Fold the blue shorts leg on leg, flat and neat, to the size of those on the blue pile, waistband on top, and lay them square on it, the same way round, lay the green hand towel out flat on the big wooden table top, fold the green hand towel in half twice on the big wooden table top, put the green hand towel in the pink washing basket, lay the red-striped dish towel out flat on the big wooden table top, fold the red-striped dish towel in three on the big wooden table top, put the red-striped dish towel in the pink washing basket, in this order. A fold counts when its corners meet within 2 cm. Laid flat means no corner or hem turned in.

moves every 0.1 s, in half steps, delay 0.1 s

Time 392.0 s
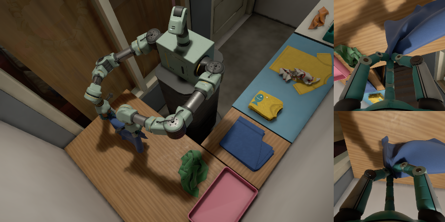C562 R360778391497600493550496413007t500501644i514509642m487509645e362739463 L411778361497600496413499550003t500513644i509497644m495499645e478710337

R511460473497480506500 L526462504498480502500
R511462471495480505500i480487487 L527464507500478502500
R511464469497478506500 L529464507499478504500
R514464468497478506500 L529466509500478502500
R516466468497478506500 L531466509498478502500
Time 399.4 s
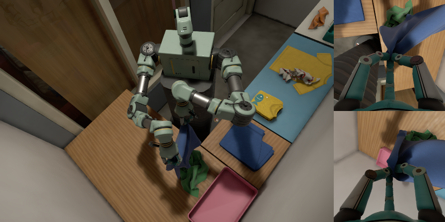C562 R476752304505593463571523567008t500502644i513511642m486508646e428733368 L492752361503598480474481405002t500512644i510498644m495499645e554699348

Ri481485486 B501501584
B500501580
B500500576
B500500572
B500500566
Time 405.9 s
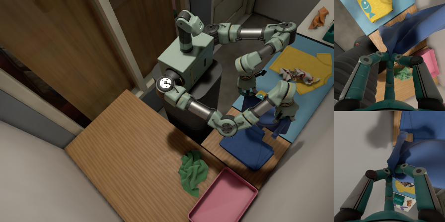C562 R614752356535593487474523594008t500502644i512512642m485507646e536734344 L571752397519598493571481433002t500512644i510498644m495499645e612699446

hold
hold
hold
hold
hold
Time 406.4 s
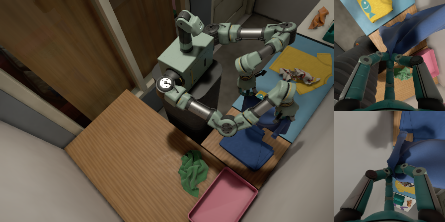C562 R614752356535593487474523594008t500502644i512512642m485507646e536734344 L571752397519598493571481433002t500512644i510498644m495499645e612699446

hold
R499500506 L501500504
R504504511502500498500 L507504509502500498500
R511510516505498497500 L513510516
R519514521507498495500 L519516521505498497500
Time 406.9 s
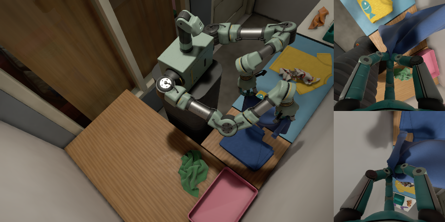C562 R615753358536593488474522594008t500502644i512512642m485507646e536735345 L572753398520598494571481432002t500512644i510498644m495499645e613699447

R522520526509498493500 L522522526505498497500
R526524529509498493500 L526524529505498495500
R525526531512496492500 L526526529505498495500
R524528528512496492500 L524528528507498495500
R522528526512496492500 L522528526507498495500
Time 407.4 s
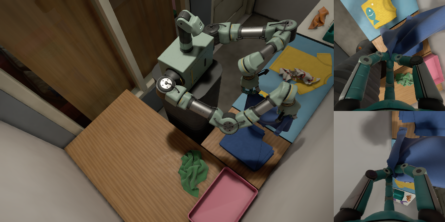C562 R621759364540591496473516595008t500502644i512512642m485507646e538740350 L579759404523597498572482433002t500512644i510498644m495499645e615702453

R520528524510498491500 L520530524507498495500
R517528521510498491500 L519530519507498495500
R515530519512498492500 L515532519507498495500
R513530516512496492500 L513532516507498495500
R512532514512496492500 L510532514505498495500
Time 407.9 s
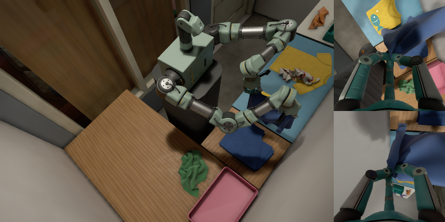C562 R626767368545589504472510595008t500502644i512512642m485507646e538747354 L584767409526596503572483433002t500512644i510498644m495499645e617705456

R508532512512496492500 L508532512505498495500
R505534509512498492500 L507532509505500495500
R501534506512498492500 L503534507507500495500
R499534504510498491500 L501534504507498495500
R498534502507498493500t500522484 L498534502
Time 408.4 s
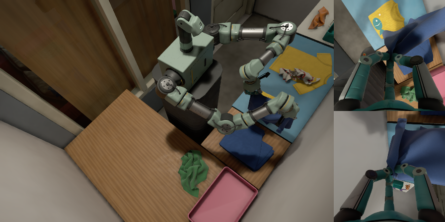C562 R629775371550586513470503595008t500502644i512512642m485507646e536754354 L586775411529595508572483432002t500512644i510498644m495499645e617709454

R496534499505498495500 L498536500505498497500
R496536499 L496538499
R494538499502500498500m533482475 L496538499
R494540499502500498500i481483486e492526511 L494538499502500498500
R492540497502500498500 L494540497
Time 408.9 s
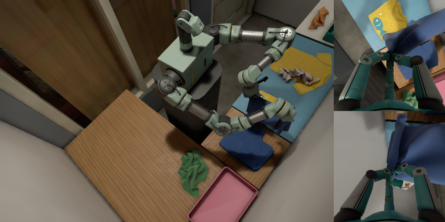C562 R629784371552584516469501595008t500503644i512513642m485508646e533760355 L586783411530595510572484433002t500512644i510498644m495499645e617714452

R492540497 L493542495503500496500
R491540494502500498500t500522483 L491542494
R491538494503500496500 L491538494502500498500
R489534492 L489534494
R491526494 L491526494502500498500
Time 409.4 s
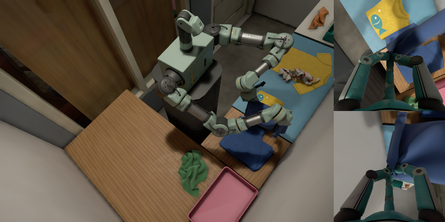C562 R628793369553583517469500595008t500503644i512513642m485508646e529766356 L585793409532594512572484432002t500512644i510498644m495499645e616721448

R490518496 L492518497
L494510499
hold
L496498499
hold
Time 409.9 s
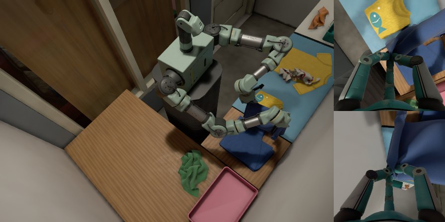C562 R627796369553583517469500595008t500503644i512513642m485508646e528768356 L584796409532594512572484432002t500512644i510498644m495499645e615723446

hold
hold
hold
R494496499 L496496499
L494496499
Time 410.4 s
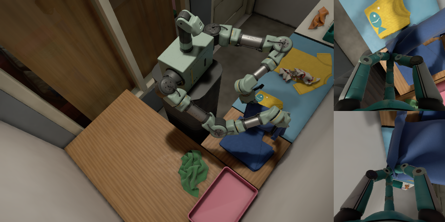C562 R627796369553583517469500595008t500503644i512513642m485508646e528768356 L584796409532594512572484432002t500512644i510498644m495499645e615723446

hold
R496496499
hold
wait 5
R494500497 L494500499
R493504495502500500500 L493504495
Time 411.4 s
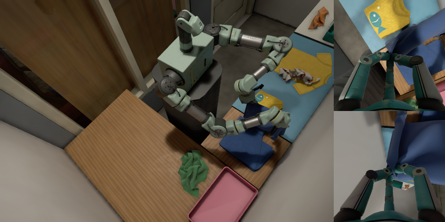C562 R627796369553583517469500595008t500503644i512513642m485508646e528768355 L584796408532594512572484432002t500512644i510498644m495499645e615723446

R488512490 L488512490
R484516485504498501500 L484516485
R479518478504498501500 L479520480
R478518476504498501500 L478518476500498502500
R474516473504498503500 L474516475497498504500
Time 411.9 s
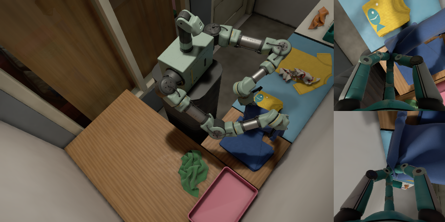C562 R624799366552583519468498595008t500503644i512513642m485508646e525770353 L581799406532594512572484432002t500512644i510498644m495499645e613726442

R474512473 L472512473
R472508471503498505500 L470510473495500503500
R470508471 L470508471495502503500
R469506468503500505500 L470508471495502505500
R468506470 L470508471495500505500
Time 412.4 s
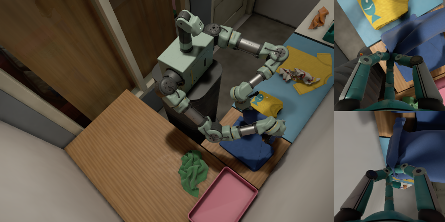C562 R619803359550584522467495594009t500503644i512513642m485508646e520772349 L576802399530595510572485433002t500512644i510498644m495499645e610730436

R470506471501500504500 L470506471495500505500
R470506471501498504500 L470506471495500505500
R470506471501498506500 L470508473495500505500
R470508471501498506500 L472510473495500505500
R472508471501500506500 L472510473
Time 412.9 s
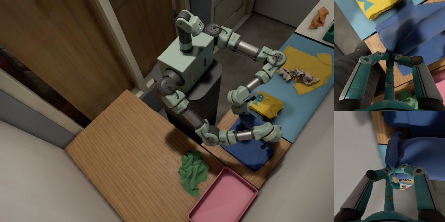C562 R613805353547585523467492594009t500503644i512513642m485508646e516772345 L570805392526596507573486433002t500512644i510498644m495499645e606734432

R472510471501500506500 L472510471495500505500
R472508473501498506500 L472510473
R470510473501498506500e493500493 L472510473495500505500
R474508475499498506500 L474508475
R477508478499500506500 L477508478495500503500
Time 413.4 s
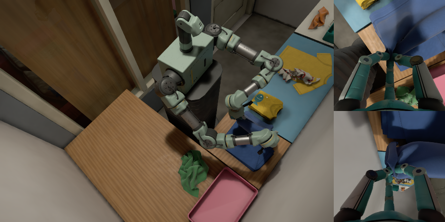C562 R607808346543587524466490594009t500503644i512513642m485508646e513772342 L564808386522597504573486433002t500512644i510498644m495499645e602737427

R483504483 L480506485e492502488
R486502487 L486504489497500504500e493498491
R491500494500500502500
hold
hold
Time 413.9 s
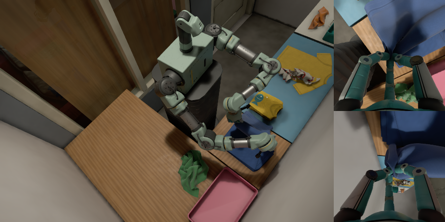C562 R604809342540588524467490594009t500503644i512513642m485508646e512772341 L561809382520598503573486433002t500512644i510498644m495499645e601737425

hold
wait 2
R499496504
L499498504
hold
hold
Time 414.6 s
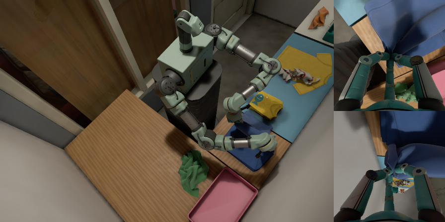C562 R604809343540588524467490594009t500503644i512513642m485508646e512772341 L561809383520598502573487434002t500512644i510498644m495499645e601737425

hold
R496498499 L496500499
R492500497 L493502495
R489506492498500502500 L489506490498500502500
R486510487497500504500 L486510487
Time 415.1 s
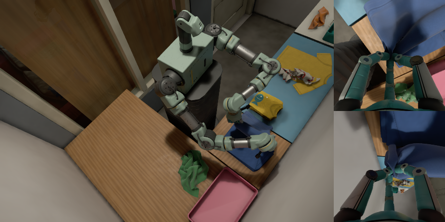C562 R603810342540589524467490594009t500503644i512513642m485508646e512772341 L560810382520598502573487434002t500512644i510498644m495499645e600738425

R482514485497500508500 L482514485495502503500
R479516482497500508500 L481516483495502503500
R479516482495500507500 L479518480495500503500
R479518480495500507500 L479518480497500506500
R479518480495500507500 L479520482497500506500
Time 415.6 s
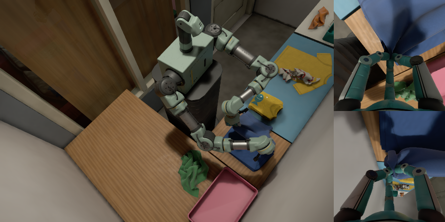C562 R599814338535591521467491594008t500503644i512513642m485508646e510772339 L556814377517598500573487433002t500512644i510498644m495499645e597742423

R479518480497500508500 L481520483495502505500
R479518482495500507500 L481522483
R480520485495500507500 L479522482495500503500
R480520485495500507500 L481520483497500504500e484514489
R480522485495500507500 L481522483497500506500e486506487
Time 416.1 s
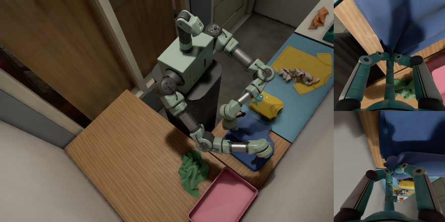C562 R595819333530594518467492594008t500503644i512513642m485508646e509773339 L552820373514599497574488433002t500512644i510498644m495499645e594747421

R481522483495500507500 L483522483497500506500
R483522483495500507500 L481522483499500506500
R483522483495500507500 L483522483499500506500
R482522485493500507500 L483522483499500506500
R482522485493500507500 L482524485499500508500
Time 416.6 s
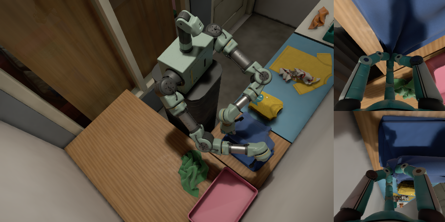C562 R592825329525596515468494594008t500503644i512513642m485508646e508773338 L549824369511599497574490433002t500512644i510498644m495499645e591749419

R482524485493502507500 L482526487
R482524485495500507500 L484526485499500506500
R482524485495500507500 L484526485499500506500
R484524485495500507500 L484524485501500506500
R484524487493500507500 L482524485501500506500
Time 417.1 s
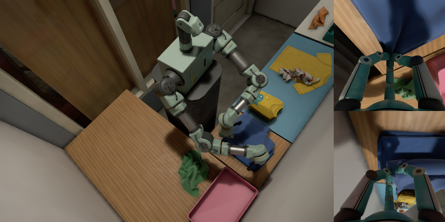C562 R588831325520597511468496595008t500503644i512513642m485508646e508774339 L545831365505600497574494433002t500512644i510498644m495499645e586755418

R484524487493500507500 L484526485501500506500
R484524487493500507500 L484526485501500506500
R486522487493502507500 L486524487503500505500
R488520490493500505500 L488520488503500505500
R489516494 L491516492
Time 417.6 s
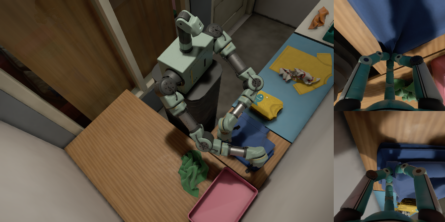C562 R585837321515599506469499595008t500503644i512513642m485508646e509774339 L542837361501600499574498433002t500512644i510498644m495499645e581759416

R492510497495500503500 L493512495502500502500
R494504499
hold
hold
hold
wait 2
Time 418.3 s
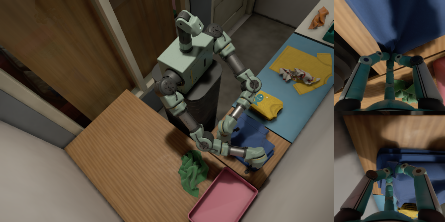C562 R584839321513599504469501595008t500503644i512513642m485508646e509774340 L541839360500600500574500433002t500512644i510498644m495499645e580761415

hold
R498496502 L498498502
R496498499 L496500499
R494500497 L492502499
R493502495 L492504497
R493504495 L490506496
R493504495 L490506496
R493504495 L490506496
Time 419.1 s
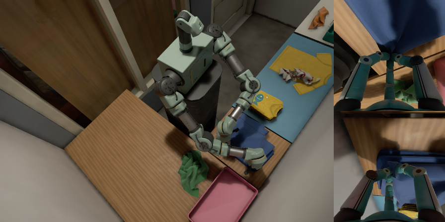C562 R583840319513599504469500595009t500503644i512513642m485508646e508774340 L540840359501600500574500433002t500512644i510498644m495499645e578761414

R491502494 L492504497
R492502497 L492504497
R494502497
R496500499
L498500502
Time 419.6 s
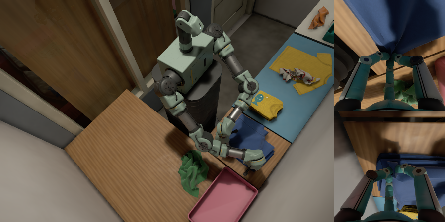C562 R582842318513599504469500595009t500503644i512513642m485508646e508775339 L539842358501600500574500433002t500512644i510498644m495499645e576762414

hold
hold
hold
L500496502
hold
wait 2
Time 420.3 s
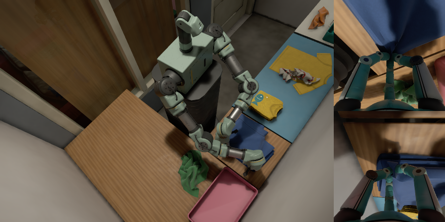C562 R582842318513599504469500595009t500503644i512513642m485508646e508775339 L539841358501600500574500433002t500512644i510498644m495499645e576762414

hold
R498498502500500500500t500519485i483484487m531483477 L498500502t500482489i473512480m527513477
Rt500501495i493490495m517491489 L498502502t500494496i488504492m511504490
R498498500t500483501i507499503m498502499 L496502501t500511501i507492501m489492500
R498496500t500471503i514503505m489508501 L496500501t500518502i516487502m480486501
R496494499t500472502i516506505m487511501 L494498501t500519503i519486503m478485502
R496494501t500480502 L498496500t500515502i518488503m485490502
R494492501t500492501i504502501m495503501 L496494499t500505501i513491502m494496501
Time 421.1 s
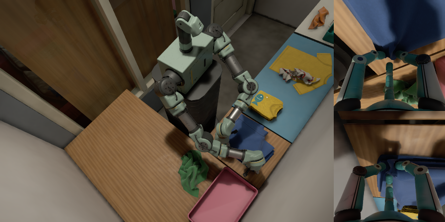C562 R582842317513599504469500595039t500474646i525514647m476514646e507774339 L538842358500600500574500433040t500530646i523487646m476486646e575762413

R496490501t500498501 L498492500t500499500i509494501m499500500
R496486501i499499500 L496486499t500496499i496503499m504503499
R496482501 L498482500t500490497i483511495m513508495
R496474501 L498474500t500484494i474516490m521512491
R498464502 L500466502t500485494i478513490m519511491
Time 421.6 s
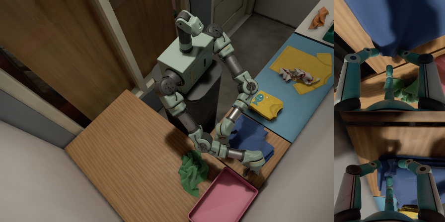C562 R581840317513599504469500595046t500469647i527515647m473515647e506774338 L537840357500600500574500433034t500526645i523487645m480489644e575761412

R499454504 L501456504t500507503i508496504m490494504
R501444506 L501446506
R501438506 L503438507
R503434509 L505434509
R503434509 L505436507
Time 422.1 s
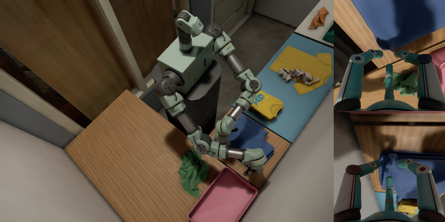C562 R581830317514599504469501595045t500469647i527515647m473515647e505772335 L538830357500600500574499433041t500529647i525486647m476486646e580754412

R503438509 L505440507i501499500
R501448504 L503450507
R501460504 L501462506
R499476504 L499476504
hold
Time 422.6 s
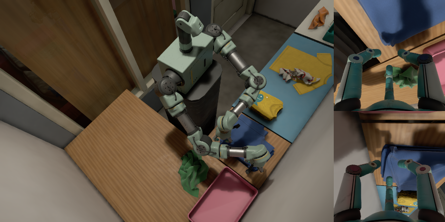C562 R582819318513599504469500595045t500469647i527515647m473515647e506768332 L539819358500600500574499433044t500530647i526485647m474485646e583747411

hold
hold
B500500499
B500503489
B499508472
B499513454
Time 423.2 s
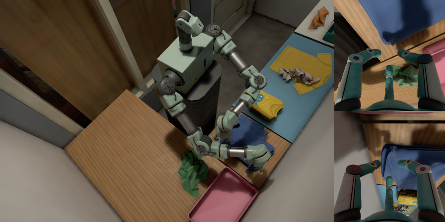C562 R580818316513599504470500596045t500469647i527515647m473515647e503768333 L537818357500600500573500432044t500530647i526485647m474485646e582747409

B499516442
B499517439
B499516444
B499512458
L500498500 B500506477
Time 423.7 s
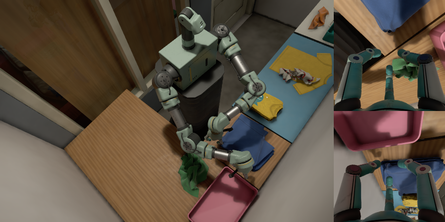C562 R558818308514599501489500599045t500469647i527515647m473515647e486768338 L524818356500600500558500419044t500530647i526485647m474485646e578747398

B500502487
B499502480
B498504463
B498506448
B497508437
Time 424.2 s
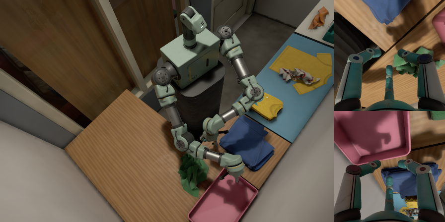C562 R545818303514599500499500600045t500469647i527515647m473515647e475768341 L516818355500600500550500414044t500530647i526485647m474485646e573747391

B497508432
B497508432
B497507439
B497506450
B498503467
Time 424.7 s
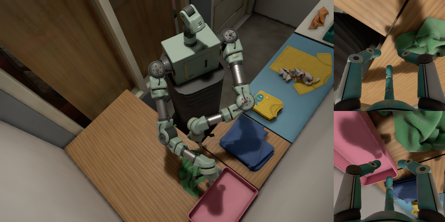C562 R512818299514599497522500598045t500469647i527515647m473515647e453768352 L496818356500600500529500404044t500530647i526485647m474485646e560747378

B500501484
B500500490
B500500483
B500500469
B501500456
